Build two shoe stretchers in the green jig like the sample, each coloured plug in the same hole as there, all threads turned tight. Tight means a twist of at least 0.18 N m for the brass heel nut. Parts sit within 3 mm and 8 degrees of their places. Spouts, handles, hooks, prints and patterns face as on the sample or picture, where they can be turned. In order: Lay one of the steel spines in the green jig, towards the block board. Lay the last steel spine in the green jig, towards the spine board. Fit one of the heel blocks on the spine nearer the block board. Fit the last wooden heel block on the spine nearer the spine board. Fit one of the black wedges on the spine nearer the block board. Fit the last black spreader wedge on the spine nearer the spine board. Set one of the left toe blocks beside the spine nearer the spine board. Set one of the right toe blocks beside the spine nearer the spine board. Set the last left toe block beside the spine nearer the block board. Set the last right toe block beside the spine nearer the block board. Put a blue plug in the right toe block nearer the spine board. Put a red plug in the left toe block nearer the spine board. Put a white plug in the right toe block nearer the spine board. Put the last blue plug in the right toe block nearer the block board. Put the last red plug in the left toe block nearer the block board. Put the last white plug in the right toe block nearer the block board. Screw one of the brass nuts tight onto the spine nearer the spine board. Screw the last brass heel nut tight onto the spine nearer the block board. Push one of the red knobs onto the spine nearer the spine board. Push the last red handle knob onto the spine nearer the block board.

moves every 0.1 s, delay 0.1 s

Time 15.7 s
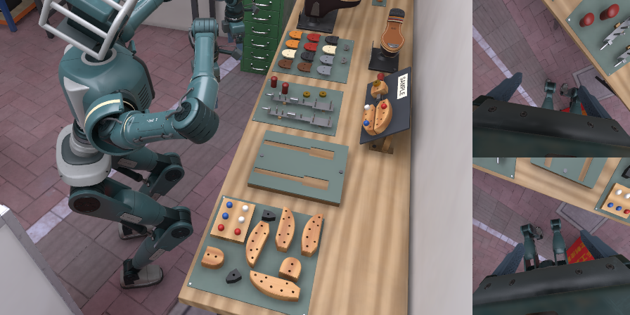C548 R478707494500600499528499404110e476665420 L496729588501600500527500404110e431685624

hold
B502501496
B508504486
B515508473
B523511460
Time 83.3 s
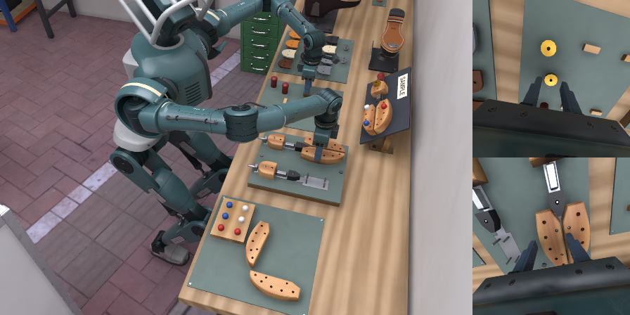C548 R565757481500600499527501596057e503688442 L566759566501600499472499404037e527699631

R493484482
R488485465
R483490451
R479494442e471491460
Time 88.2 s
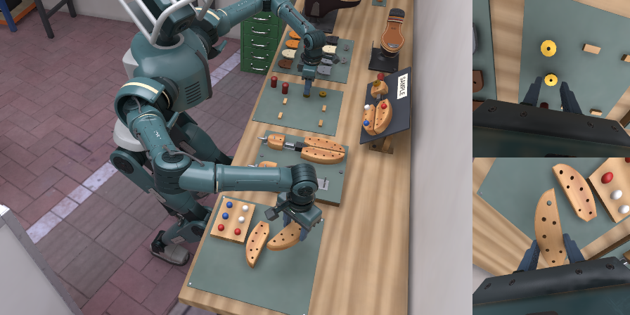C548 R539747402500600500424500565046e463687401 L566759566501600499472499404037e527699631

R517500545500453500500
R517500545500453500500e521497512
R517500545500453500500e522496514
R518499546500453500500
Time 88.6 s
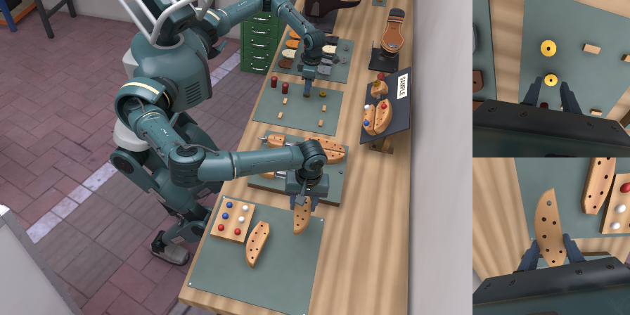C548 R546747421500600499400500500046e471687406 L566759566501600499472499404037e527699631

R518500547500453500500
R518501548500453500500
R519503550500453500500
R519506551500455500500
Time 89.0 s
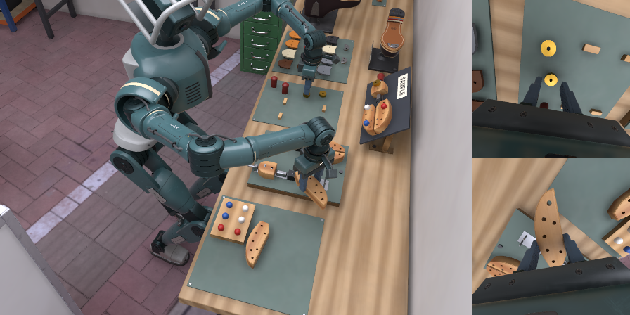C548 R553747442500600499424499435046e482687413 L566759566501600499472499404037e527699631

R519510550500459500500
R514512537500469500500e521505523
R508514521500480500500
R503509508500491500500
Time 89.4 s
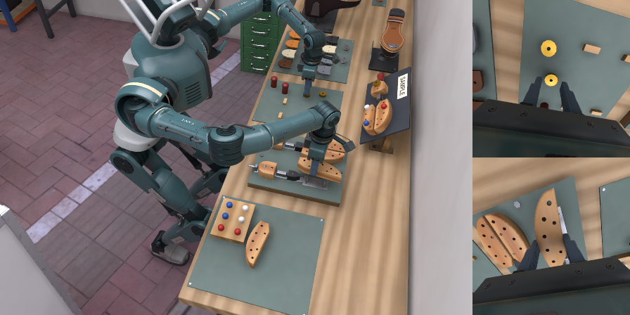C548 R560752461499600499471499404046e494690426 L566759566501600499472499404037e527699631

R501503502500497500500
hold
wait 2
R499501500
R498502500
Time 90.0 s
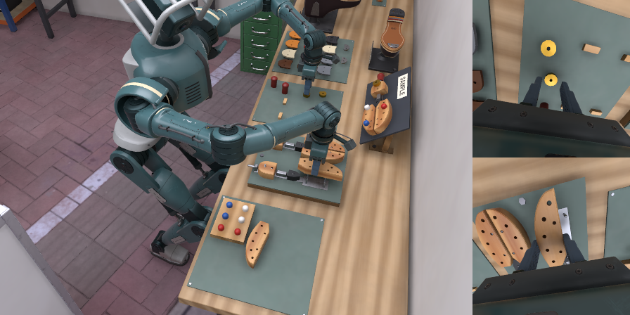C548 R560753462499600499473499404046e495691426 L566759566501600499472499404037e527699631

R499504499
R500505499
R500505500
R500505500
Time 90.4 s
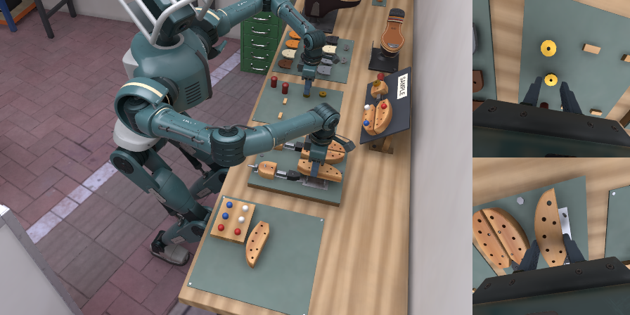C548 R560755462499600499473499404046e495691426 L566759566501600499472499404037e527699631

R500505500
R500506500
R500506500
R500506500
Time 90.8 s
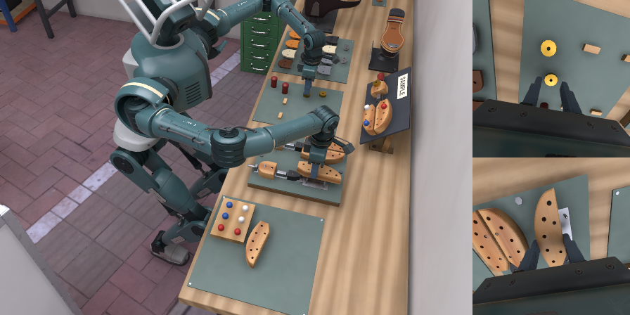C548 R560757462499600499473499404046e495693426 L566759566501600499472499404037e527699631

R500505500
R500505500
R500506500
R500505500
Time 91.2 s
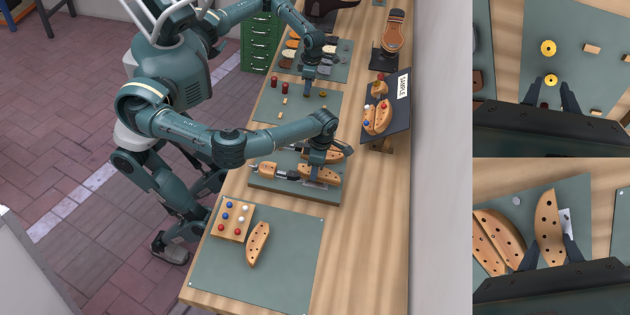C548 R560760462499600499473499404046e495694426 L566759566501600499472499404037e527699631

hold
R500501500
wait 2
R500501500501500500511
hold
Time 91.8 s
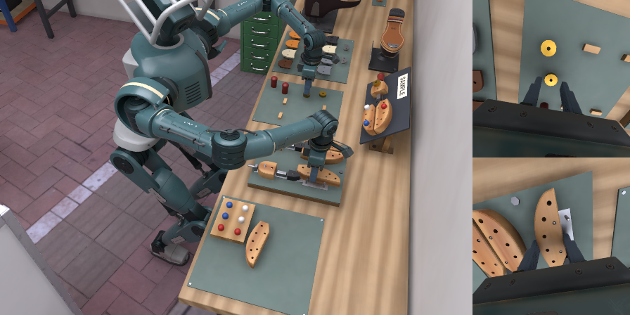C548 R560761462499600499473499404046e495694426 L566759566501600499472499404037e527699631

R500501500500500500500
hold
R500496500
R500487500
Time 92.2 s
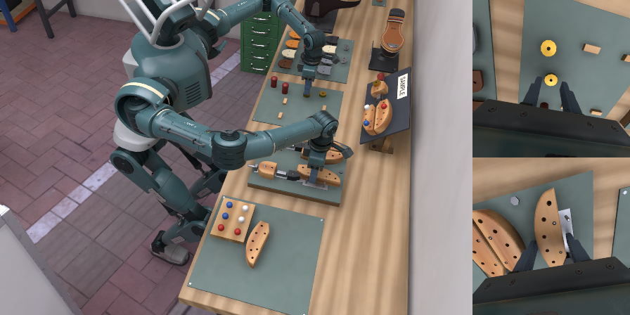C548 R560761462499600500473499404057e495695426 L566759566501600499472499404037e527699631

R497478497500502500500
R490477488500509500500
R481482477500519500500
R471487464500529500500
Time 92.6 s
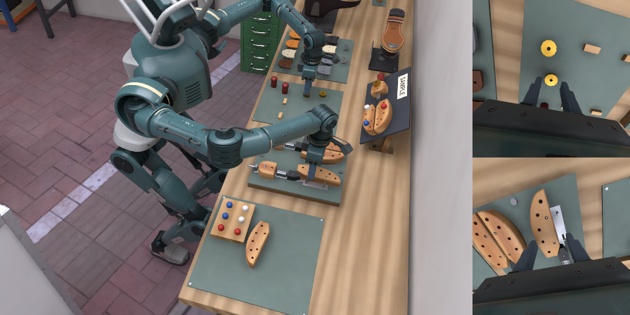C548 R557753458499600500464499407057e493691424 L566759566501600499472499404037e527699631

R463492456500536500500e460490465
R460495452500541500500e454493465
R461498453500543500500e453497469
R461500453500544500500e452500473
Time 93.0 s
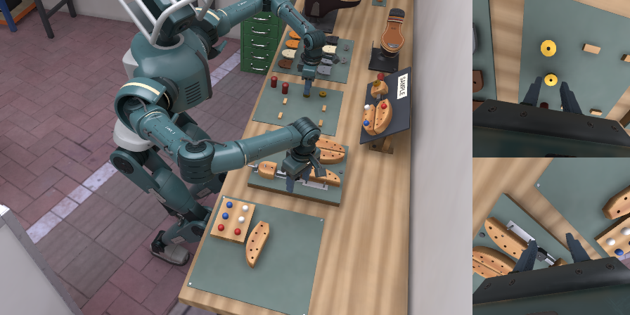C548 R542749439500600500420500440057e476687409 L566759566501600499472499404037e527699631

R461501453501544500500e452503477
R460503452500544501500e453506481
R461507453500542501500e455508485
R464512457500537501500
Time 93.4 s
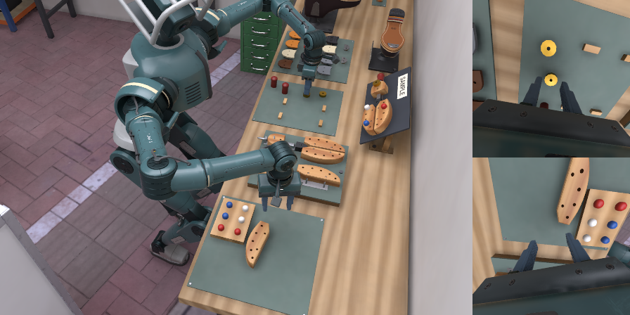C548 R525750418500600500400500501057e456688398 L566759566501600499472499404037e527699631

R469516463500531500500
R480517476500521500500
R491515489499511501500
R498508496499504501500
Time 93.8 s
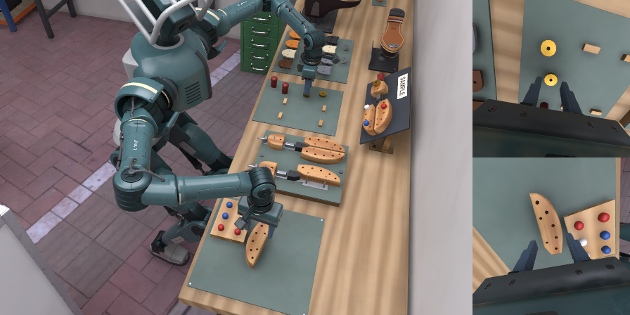C548 R514758405500600500409500541057e440694394 L566759566501600499472499404037e527699631

R500502499500501500500
hold
hold
R500503500
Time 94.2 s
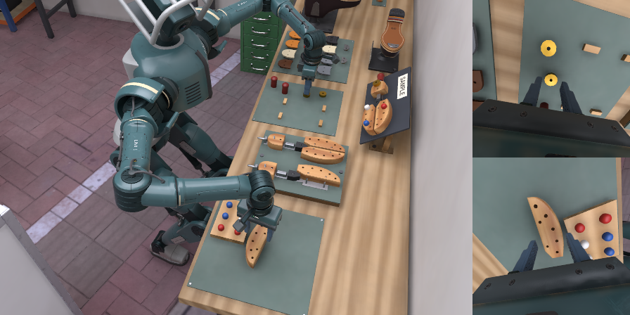C548 R514758404500600500409500542057e440694394 L566759566501600499472499404037e527699631

R500507500
R500510500
R500510500
R500507500
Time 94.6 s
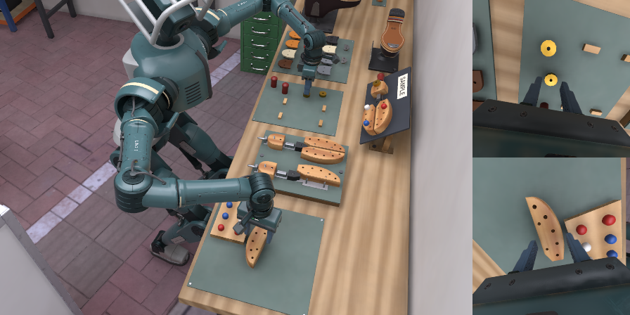C548 R514762404500600500409500542057e441695394 L566759566501600499472499404037e527699631

hold
hold
hold
R500500500500500500479
hold
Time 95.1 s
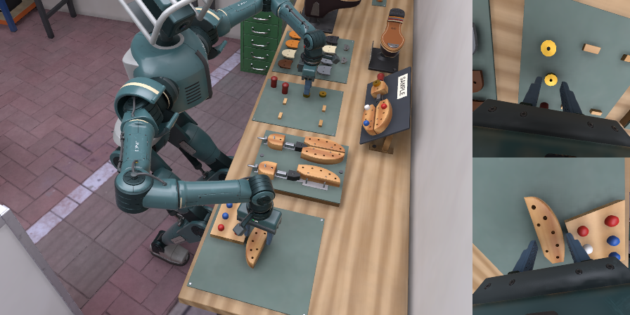C548 R514763404500600500409500541057e441695394 L566759566501600499472499404037e527699631

hold
hold
hold
hold
R500492500
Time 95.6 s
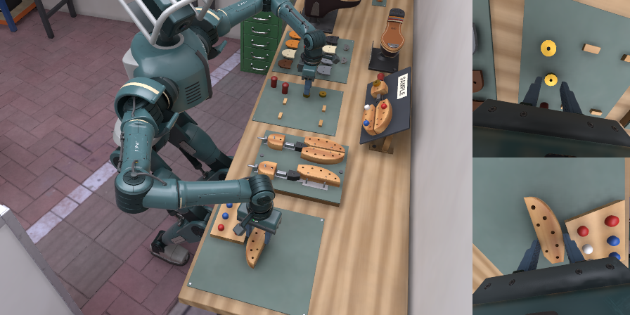C548 R514763404500600500409500542046e441695394 L566759566501600499472499404037e527699631

R500478500
R505467506500493500500
R515464515500480500500e515484504
R527469527500467500500e529482507
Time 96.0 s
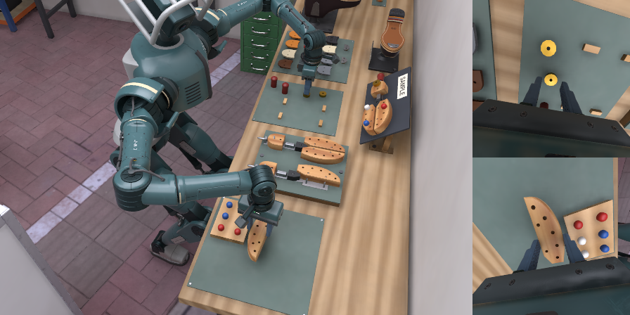C548 R516753406500600500406500534046e441693394 L566759566501600499472499404037e527699631

R537479538499458500500e542484511
R542489543499453500500e549488515
R542495543500452500500e548492518
R542498542501452500500e547496521
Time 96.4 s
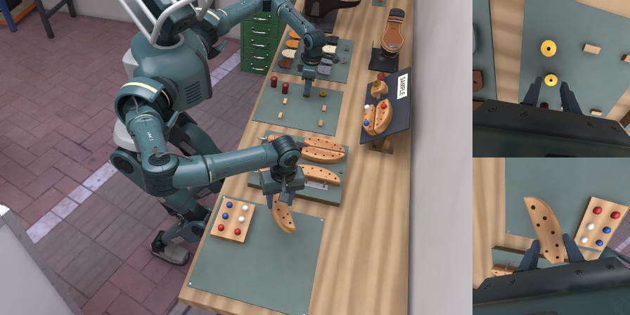C548 R531745422499600499404499472046e457686399 L566759566501600499472499404037e527699631

R542501542500452500500e546500524
R542504543500454500500e546503528
R542508543500456499500e545504532
R535511535500464499500e536507528
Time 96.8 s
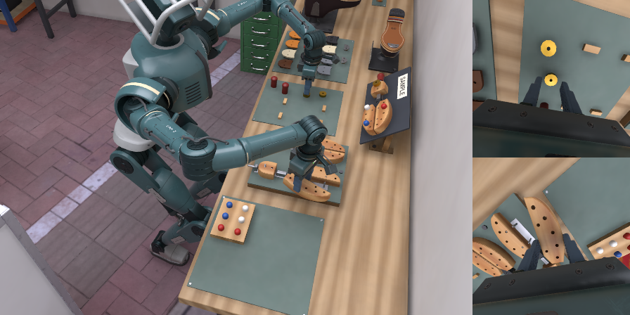C548 R551746444499600500452499412046e483687414 L566759566501600499472500404037e527699631

R521513522500477499500
R510511510500488500500
R504506503500495500500
hold
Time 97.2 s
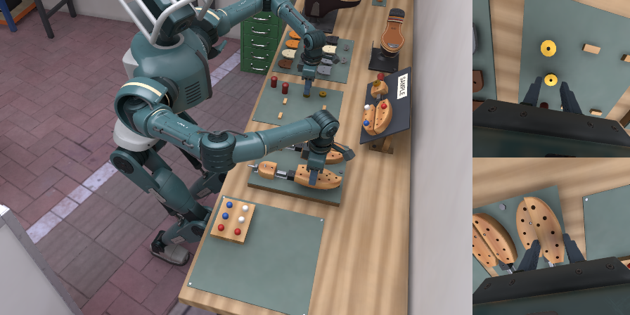C548 R557751450499600499474499404046e489689420 L566759566501600499472499404037e527699631

hold
hold
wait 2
R499500499
R499502499
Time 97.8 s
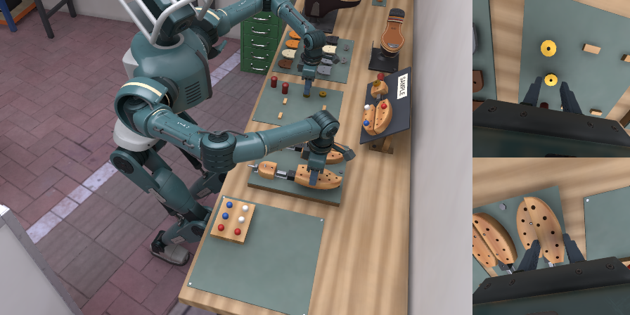C548 R557751450499600499473499404046e489689419 L566759566501600499472499404037e527699631

R499504500
R500505500
R500505500
R500506500
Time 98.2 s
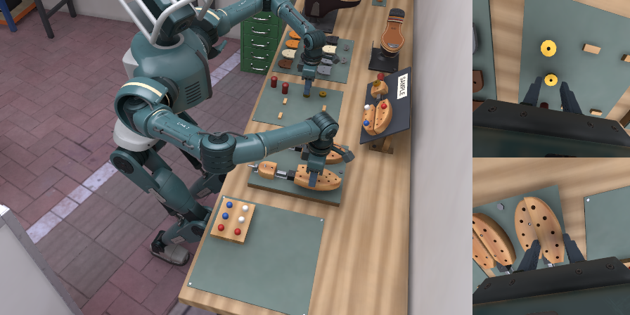C548 R557753450499600500473499404046e489690419 L566759566501600499472499404037e527699631

R500506500
R500506500
R500505500
R500505500
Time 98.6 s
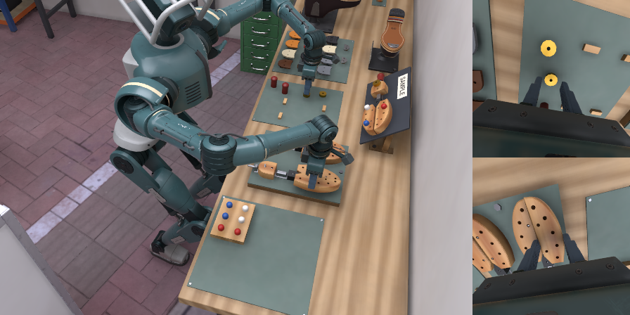C548 R557755450499600500473499404046e489691419 L566759566501600499472499404037e527699631

R500505500
R500505500
R500503500
hold
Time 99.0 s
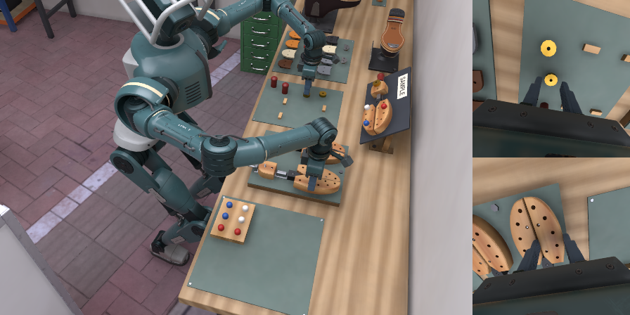C548 R557757450499600500473499404046e489692419 L566759566501600499472499404037e527699631

hold
R500501500500500500510
R500501500500500500509
hold
hold
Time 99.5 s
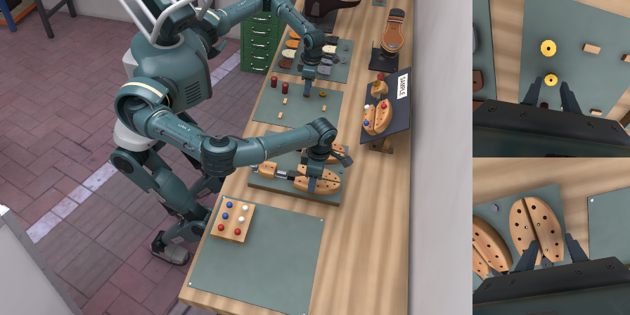C548 R557757450500600500473500404055e489692419 L566759566501600499472499404037e527699631

R500500500
R500495500
R496489499
R484484494
R468484487
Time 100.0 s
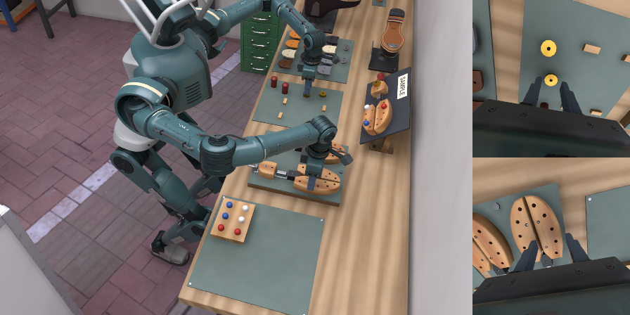C548 R554753449499600500474499404055e486690417 L566759566501600499472499404037e527699631

R451488480
R439493477
R434497475e439498467
R433500475
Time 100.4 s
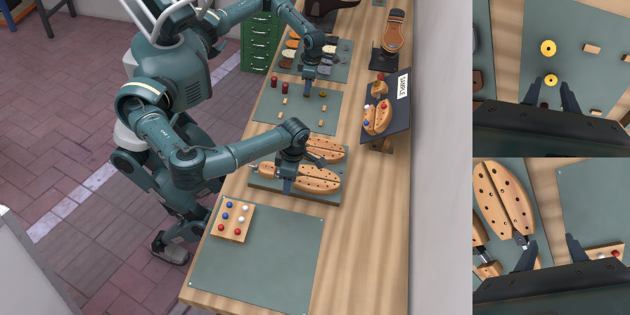C548 R534750440500600500473500404055e471689405 L566759566501600499472499404037e527699631

R433502475
R433504475
R435510475
R442515478
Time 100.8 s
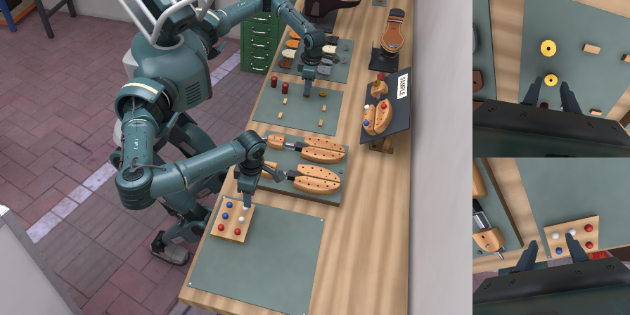C548 R505751429500600500473500404055e442693394 L566759566501600499472499404037e527699631

R460518485
R478518492
R492511496
hold
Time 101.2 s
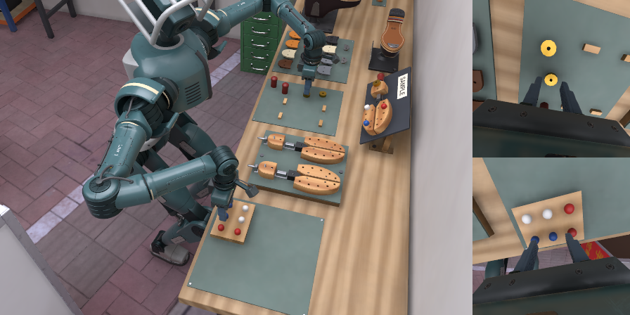C548 R491758423500600500473500404055e422700394 L566759566501600499472499404037e527699631

R500500500
hold
R500500500500500500473
hold
hold
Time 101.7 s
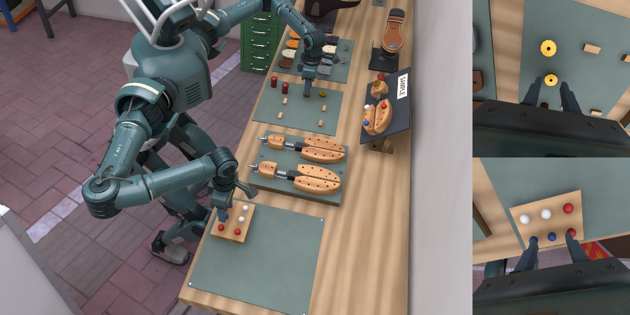C548 R491758423499600500473500404050e422701394 L566759566501600499472499404037e527699631

hold
hold
hold
R500501500
R499504501
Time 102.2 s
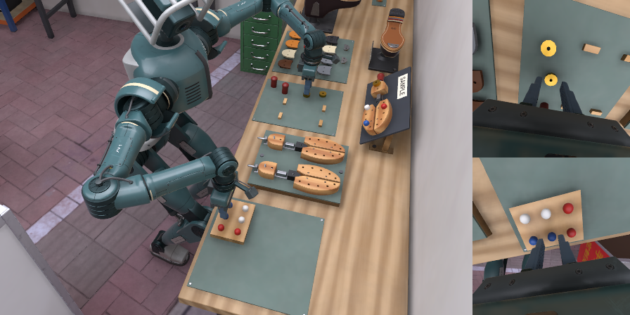C548 R491758423500600500473500404028e421701394 L566759566501600499472499404037e527699631

R499508501
R500513500
R500514500
R500509500
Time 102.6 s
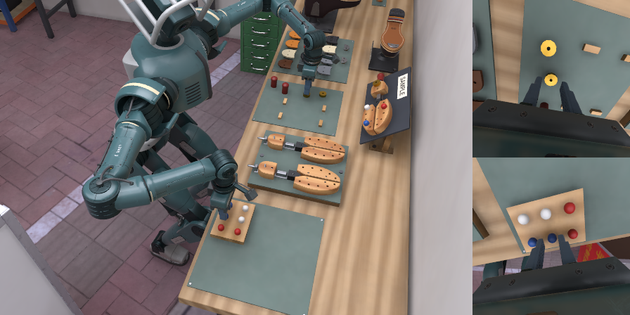C548 R490762423499600500473500404028e422701394 L566759566501600499472499404037e527699631

hold
hold
R500500500500501500472
hold
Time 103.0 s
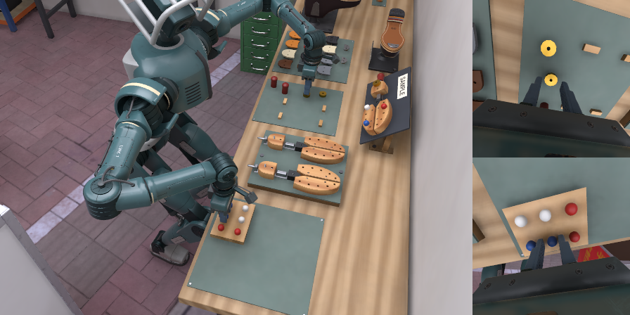C548 R490764423499600500473500404028e422702394 L566759566501600499472499404037e527699631

hold
hold
hold
R501494501
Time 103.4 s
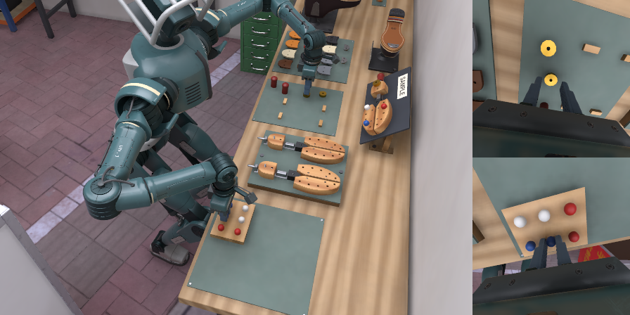C548 R490764423499600500473500404018e422702394 L566759566501600499472499404037e527699631

R500486501
R507475505
R517466512e520483498
R531467519
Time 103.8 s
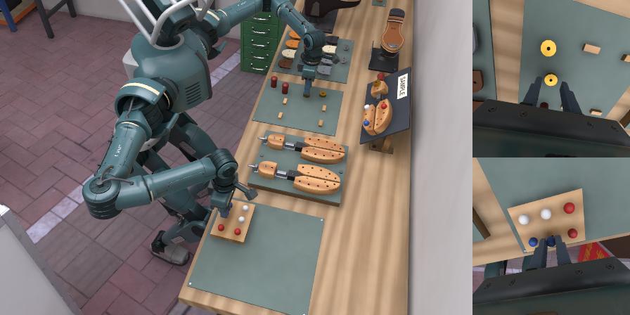C548 R491758424500600500473500404018e423700393 L566759566501600499472499404037e527699631

R543476526
R551486531
R554492533
R554496533
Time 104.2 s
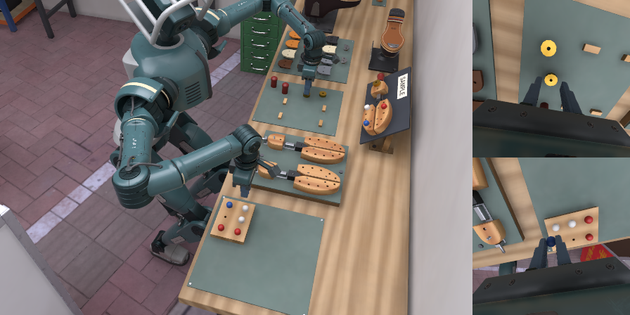C548 R508747435499600500473499404018e445690395 L566759566501600499472500404037e527699631

R554498533e559488524
R554500532e555490528
R555500532
R555501532
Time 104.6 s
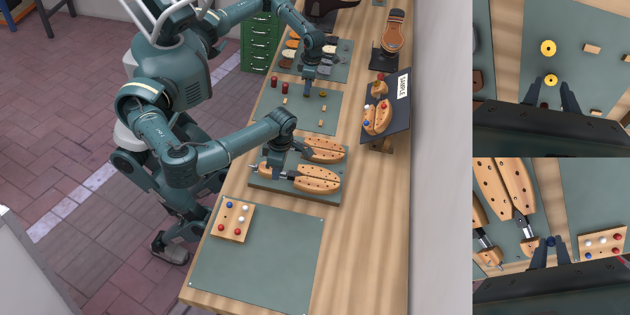C548 R534746451499600500473499404018e476685409 L566759566501600499472500404037e527699631

R554501532
R554502532
R554503532
R553506531
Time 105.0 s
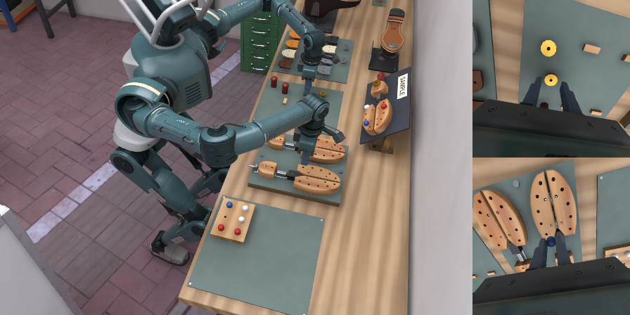C548 R557746466499600500473499404018e496687429 L566759566501600499472500404037e527699631

R550509528
R539513521
R524515512
R512511504
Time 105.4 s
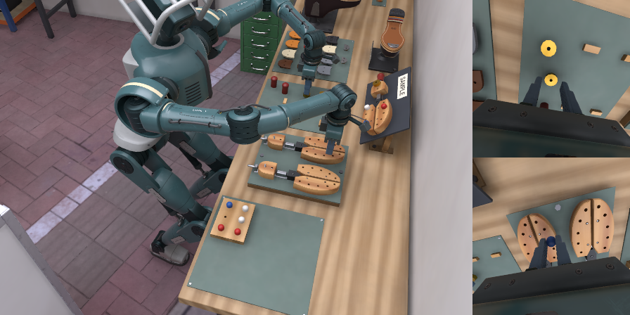C548 R574749477499600500473499404018e505692447 L566759566501600499472499404037e527699631

R504505500
hold
hold
hold
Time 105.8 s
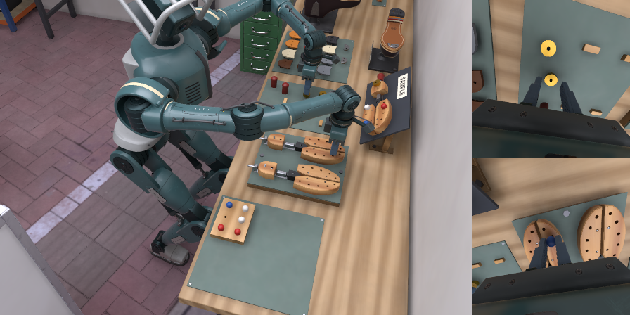C548 R577752479500600499473499404018e507694451 L566759566501600499472499404037e527699631

hold
R500501499
R500503499
R500506499
R500508500
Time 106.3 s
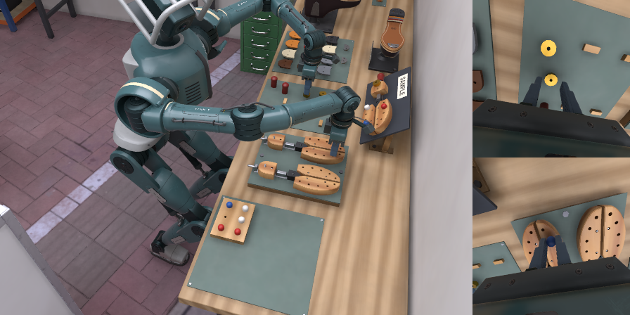C548 R577753478500600499473499404018e507695451 L566759566501600499472499404037e527699631

R500510500
R500511500
R500512500
R500513500
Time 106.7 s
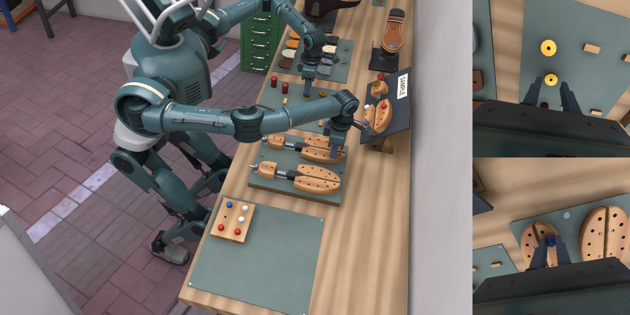C548 R577756478500600499473500404018e507696451 L566759566501600499472499404037e527699631

hold
hold
R500505500
R500501500
hold
